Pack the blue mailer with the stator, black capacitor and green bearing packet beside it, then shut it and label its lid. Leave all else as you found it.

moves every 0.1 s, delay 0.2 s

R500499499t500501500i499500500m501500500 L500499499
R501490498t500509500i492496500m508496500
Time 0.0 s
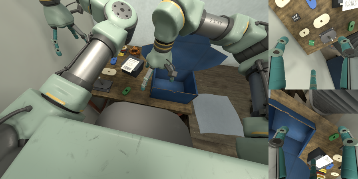C558 R525584317500600500402500521142t500418647i571541647m429541647e592540305 L432565351500600500598500479142t500582647i571459647m429459647e491533325

R504475497t500512500i490494500m510494500
R506458495t500511500i491494500m509494500
R509446494t500508499i491495499m509495499
R513441491t500506500i491495500m509495500
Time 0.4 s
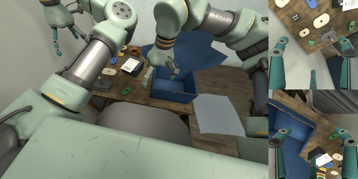C558 R526577316500600500402500521125t500429647i561535647m439535647e593534304 L432565351500600500598500479142t500582647i571459647m429459647e491533325

R519441488t500505500i491495500m509495500
R528447483t500506500i490494500m510494500
R536454479t500507500i490494500m510494500
R543462475t500508500i490494500m510494500
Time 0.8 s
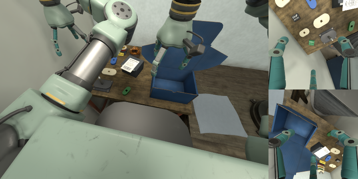C558 R531559313500600500402500521107t500436647i552530647m448530647e595523300 L432565351500600500598500479142t500582647i571459647m429459647e491533325

R547468473t500508500i490494500m510494500
R544474474t500508500i490494500m510494500
R537480477t500508500i490494500m510494500
R524487485t500508500i489494500m511494500
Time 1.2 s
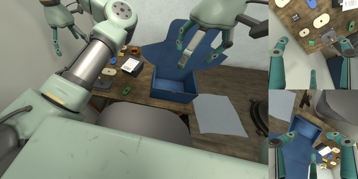C558 R548545304500600500402500521080t500446647i539523647m461523647e610512284 L432565351500600500598500479142t500582647i571459647m429459647e490533325

R512493492t500511500i489494500m511494500 L499499499
Rt500512500i489494500m511494500
Rt500512500i495497500m505497500
Rt500512500i495497500m505497500
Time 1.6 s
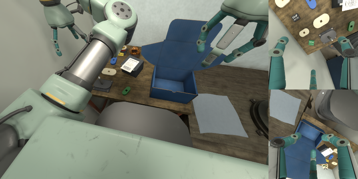C558 R555541300500600500402500521057t500456647i529517647m471517647e615510279 L432565351500600500598500479142t500582647i571459647m429459647e490533326

Rt500512500
Rt500504499i492495498m508495498
Rt500513495i481489491m519489491
R499498498t500505499i495497498m505497498
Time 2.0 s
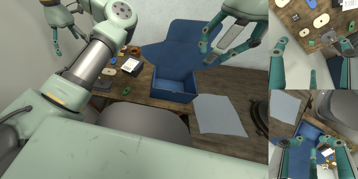C558 R555541300500600500402500521038t500471647i523513647m477513647e615510278 L432565351500600500598500479142t500582647i571459647m429459647e491533325

Rt500502501i505503502m495503502
hold
hold
B499499500
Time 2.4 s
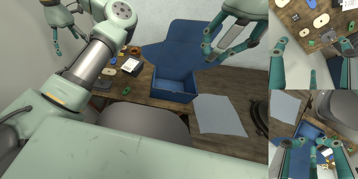C558 R555541300500600500402500521026t500476646i517510645m483510645e615510278 L432565351500600500598500479142t500582647i571459647m429459647e491533325

B493496500
B481489500
B468482501
B457476501
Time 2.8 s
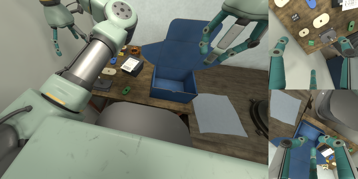C559 R555541299500600499402500521034t500475646i522513647m478513647e616509276 L432565350500600499598500479142t500582647i571459647m429459647e491533323

B450472501
B445469500
B445468500
B448470501
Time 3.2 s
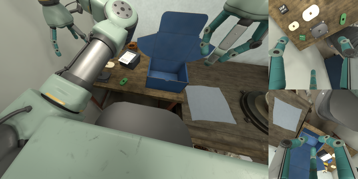C558 R555541299500600500402500521034t500475646i522513647m478513647e615510278 L432564351500600500598500479142t500582647i571459647m429459647e491533326

B455475501
R498499502 B464480501
B476487500
B489494500
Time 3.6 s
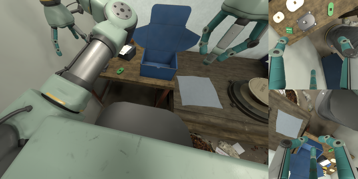C558 R555541300500600500402500521034t500475646i522513647m478513647e614510282 L432564352500600500598500479142t500582647i571459647m429459647e489534329

hold
hold
hold
hold
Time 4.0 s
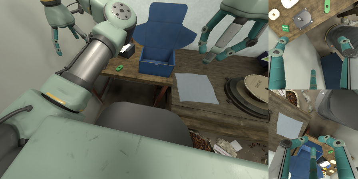C558 R554541301500600500402500521034t500475646i522513647m478513647e614510279 L432565352500600500598500479142t500582647i571459647m429459647e490534326

hold
hold
hold
hold
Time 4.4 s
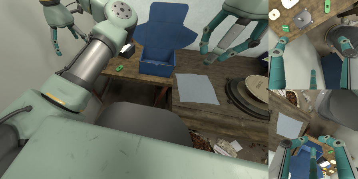C558 R555541300500600500402500521034t500475646i522513647m478513647e615510279 L432564351500600500598500479142t500582647i571459647m429459647e490533326

hold
hold
hold
L494487497497502506500t500497500i497502500m503502500
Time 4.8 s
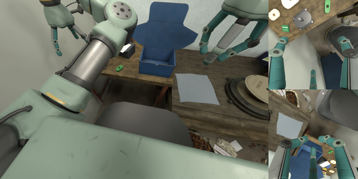C558 R555541300500600500402500521034t500475646i522513647m478513647e615510278 L432565351500600500598500479142t500582647i571459647m429459647e491533325

L488474495493504513500t500488500i490506500m510506500
L481459494488506520500t500488500i490506500m510506500
L478451492485507524500t500490500i490505500m510505500
L475446492484508527500t500493500i491505500m509505500
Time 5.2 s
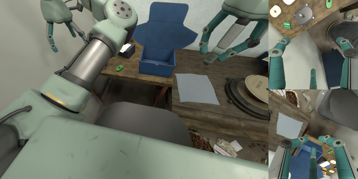C558 R555541300500600500402500521034t500475646i522513647m478513647e615510278 L429559350490599495597508475134t500575647i565463647m435463647e491533325

L475445492484508528500t500494500i490506500m510506500
L475446492483508528500t500495500i491506500m509506500
L477447493483507528500t500494500i491506500m509506500e494503504
L478448493482507527500t500493500i490506500m510506500e496506503
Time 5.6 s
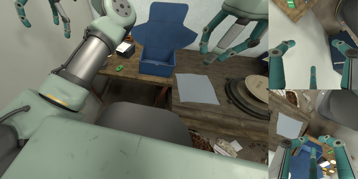C558 R555541300500600500402500521034t500475646i522513647m478513647e615510278 L418538347454586477585535461107t500564647i552470647m448470647e488530326

L478448494483507527500t500492500i490505500m510505500
L479448495482507527500t500492500i496502500m504502500
L480448496481507527500t500492500i496502500m504502500
L482448498480506527500t500492500i497502500m503502500
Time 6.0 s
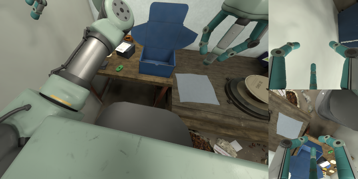C558 R555541300500600500402500521034t500475646i522513647m478513647e615510278 L410519345426559467566551445086t500555647i542476647m458476647e486533327

L484448499480506526500t500496500i499500500m501500500e490517507
L486448501480505526500t500494499i488507498m512507498e491516506
L488448502479504526500t500497500i499501500m501501500
L493449505478502525500t500491499i489506498m511506498
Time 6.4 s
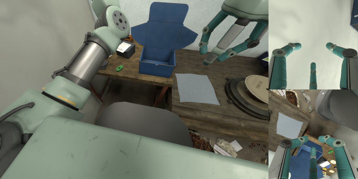C558 R555541300500600500402500521034t500475646i522513647m478513647e615510278 L404501345411528463546553429078t500549647i540477647m460477647e484537329

L497450509477501525500t500499500i504498500m496498500
L500452512476500524500i504498500m496498500
L503454514476498524500
L508457517476496523500e484515505
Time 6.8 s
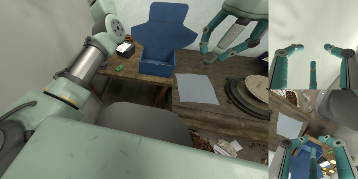C558 R555541300500600500402500521034t500475646i522513647m478513647e615510278 L402480348408484463527541413068t500544646i536479646m464480646e478544332

L513460519476495522500e484513505
L518464522475493521500e485513504
L520467524475492521500
L523469525475491521500
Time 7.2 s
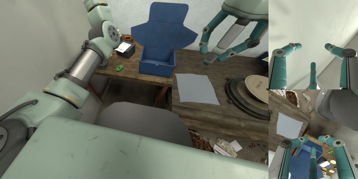C558 R555541300500600500402500521034t500475646i522513647m478513647e615510278 L406466354418453468524524406073t500545646i539478646m461478646e474547334

L524473526476490521500
L526476526477489520500
L528480527477488520500
L529482528477487520500
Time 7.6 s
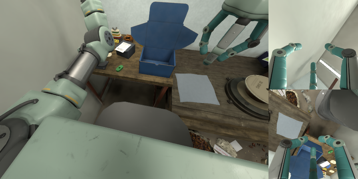C558 R555541300500600500402500521034t500475646i522513647m478513647e615510278 L416454365440423479533499406074t500545646i539478646m461478646e466553336

L530484528477486521500
L530486528477486521500
L530489527478486521500
L530492527478486521500
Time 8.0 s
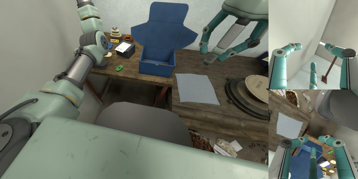C558 R555541300500600500402500521034t500475646i522513647m478513647e615510278 L427448375460408493549486414074t500545646i539478646m461478646e461556336

L531495527478486521500
L531497527479486521500
L531499527479486522500
L531503527480486522500
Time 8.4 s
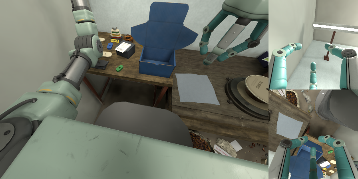C558 R555541300500600500402500521034t500475646i522513647m478513647e615510278 L440445388487402517570479431074t500545646i539478646m461478646e452560337

L530507526480486523500
L530511525481486523500
L529513524481486524500
L528517523481487524500
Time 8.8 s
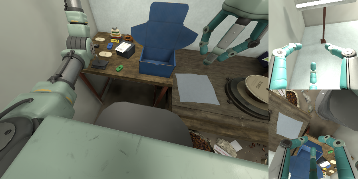C558 R555541300500600500402500521034t500475646i522513647m478513647e615510278 L451447397507408538584485447074t500545646i539478646m461478646e445560337

L526522522481488525500
L523529521482489526500e449479489
L520535519482489527500e447474486
Re500501501 L518541518482490527500e451472483
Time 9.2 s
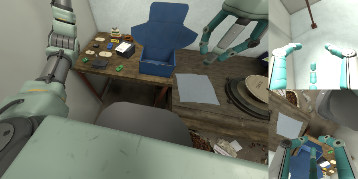C558 R555541300500600500402500521034t500475646i522513647m478513647e615510278 L463456408526426562594504465074t500545646i539478646m461478646e426556334

L516544516482491527500e457468482
L513549513483493528500
L509554510483494528500
L505559508482495529500
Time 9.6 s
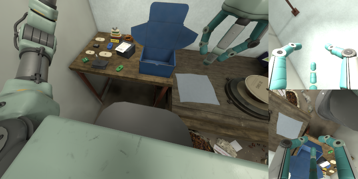C558 R555541300500600500402500521034t500475646i522513647m478513647e615510278 L468471414537449578593526473074t500545646i539478646m461478646e413548330

L503561506482496529500
L499564504482498529500
L496566501482499529500e484477485
L493568499482501529500e487481487
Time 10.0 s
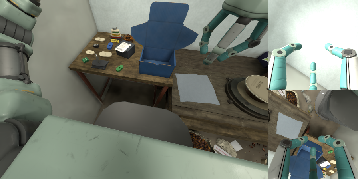C558 R555541300500600500402500521034t500475646i522513647m478513647e615509278 L470493418544481588581551471074t500545646i539478646m461478646e402538323

L491567497482501529500e491483489
L487568495482503528500
L483566493481503528500
L478565491481505527500
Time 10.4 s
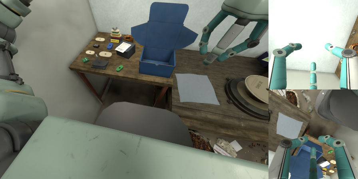C558 R555541300500600500402500521034t500475646i522513647m478513647e615510278 L466522418544520587556570456074t500545646i539478646m461478646e395531317

L475563489480505527500
L471560487479507526500
L467556485478508525500
L461550484478509523500
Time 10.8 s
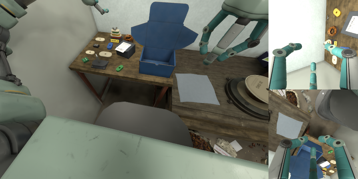C558 R555541300500600500402500521034t500475646i522513647m478513647e615510278 L457547415537554576528572436074t500545646i539478646m461478646e393531315

L457546482477510522500
L452541479476510521500
L449536477475511520500
L445531476475512519500
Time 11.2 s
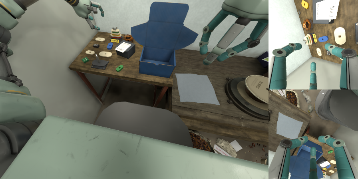C558 R555541300500600500402500521034t500475646i522513647m478513647e615510278 L444563409527578557504558419074t500545646i539478646m461478646e393531315

L443526475474513518500
L441524475474512516500
L443523475475512515500
L453531479480509512500
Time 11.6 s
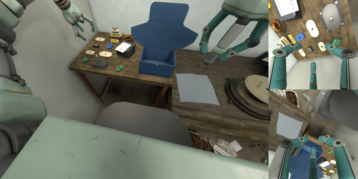C558 R555541300500600500402500521034t500475646i522513647m478513647e615510278 L423576400513596526480528406074t500545646i539478646m461478646e396531317

L468540484485507509500
L482547490e505521509
L491547495496502503500e503521506
L497543497
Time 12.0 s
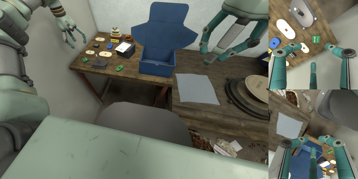C558 R555541300500600500402500521034t500475646i522513647m478513647e615510278 L406590393501600501467501406074t500545646i539478646m461478646e401536322

L500537498
L501524498
hold
hold
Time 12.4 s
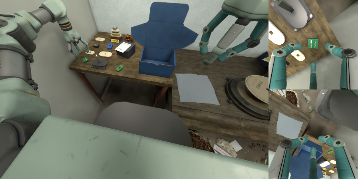C558 R555541300500600500402500521034t500475646i522513647m478513647e615510278 L405605393500600500466500406074t500545646i539478646m461478646e400543322

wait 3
L501497498
L501496497
hold
hold
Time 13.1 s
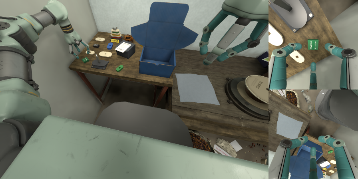C558 R555541300500600500402500521034t500475646i522513647m478513647e615510278 L405605393500600500466500406074t500545646i539478646m461478646e399543322

hold
L501500498
L501507498
L501516497
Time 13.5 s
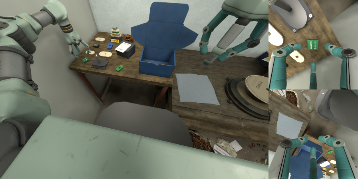C558 R555541300500600500402500521034t500475646i522513647m478513647e615510278 L405605392500600500467500406074t500545646i539478646m461478646e399543322

L501522497500501500500
L501524497
L501522498
L500519498
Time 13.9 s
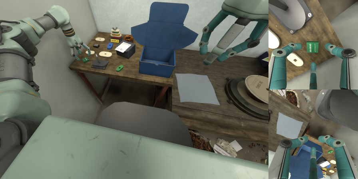C558 R555541300500600500402500521034t500475646i522513647m478513647e615510278 L405612392500600500466500406074t500545646i539478646m461478646e398547322

L501511498
hold
hold
hold
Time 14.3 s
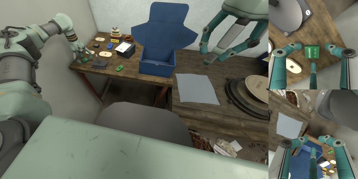C558 R555541300500600500402500521034t500475646i522513647m478513647e615510278 L405618392500600500466500406074t500545646i539478646m461478646e399549322

L500498499t500496500i496502500m504502500
Lt500488500i490506500m510506500
Lt500488500i490506500m510506500
Lt500488500i490506500m510506500
Lt500488500i490506500m510506500
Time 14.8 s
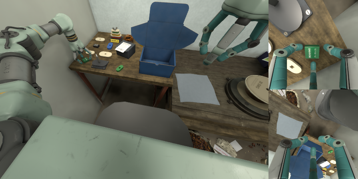C558 R555541300500600500402500521034t500475646i522513647m478513647e615510278 L405618392500600500466500406057t500536647i532482646m468482646e399550322

Lt500488500i490506500m510505500
Lt500501500i501500500m510506500
Lt500496498i495504498m503501499
Lt500492496i490507495m507504496
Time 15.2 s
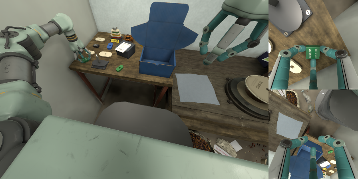C558 R555541300500600500402500521034t500475646i522513647m478513647e615510278 L405618392500600500466500406044t500529648i527483648m475486647e399550322

Lt500489496i486508495m507504496
L501496498t500489496i486509495m508505496
L501481498t500489496i486510495m509505496
L501465498i487510495
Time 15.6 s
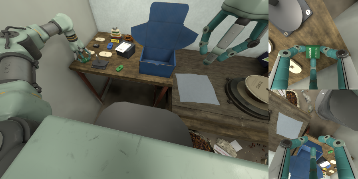C558 R555541300500600500402500521034t500475646i522513647m478513647e615510278 L405618392500600500466500406042t500529646i527483647m477487646e399550322

L501448499i488511495m509504496
L503442498
L510441497500504500500t500494499i493504498m506503498e510470504
L522446496499510501500m505503499
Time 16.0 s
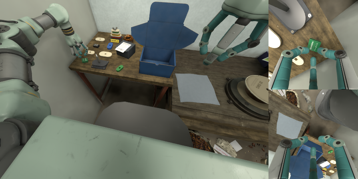C558 R555541300500600500402500521034t500475646i522513647m478513647e615510278 L405603392500600500466500406020t500519643i516493642m485491643e398543321

L530462495499514501500t500503504i503496505m497498505
R501499499 L523480496499511501500t500503504i503497505m496498505
Lt500503502i502498502m497498502
L502499498500501500500t500501501i501499501m499499501
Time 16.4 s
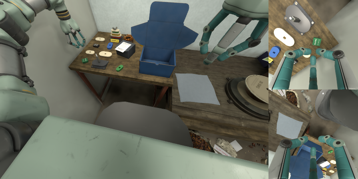C558 R555541300500600500402500521034t500475646i522513647m478513647e615509278 L413588391499600500454499411021t500519646i516491646m485491646e401534322

Lt500499500
Lm499500501
hold
L499501498500501500500t500506500i506497500m494497500
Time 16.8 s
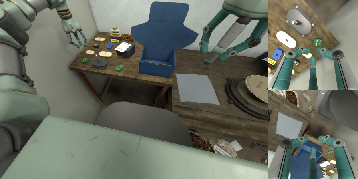C558 R555541300500600500402500521034t500475646i522513647m478513647e615509278 L414588391499600499453499412023t500520646i516490646m484490646e401534321

L493509498500504500500t500515500i513493500m487493500
L486520498500506500500t500523500i519489500m480489500
L481530498501508500500t500520500i518489500m482489500
L481535497501509499500
L485533497501507500500
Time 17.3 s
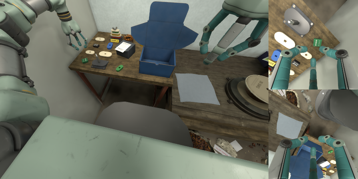C558 R555541300500600500402500521034t500475646i522513647m478513647e615509278 L411591391499600499449499414046t500532647i527485647m473485647e400536321

L492525498t500502500
L497514498500502500500i501500500m499500500
hold
hold
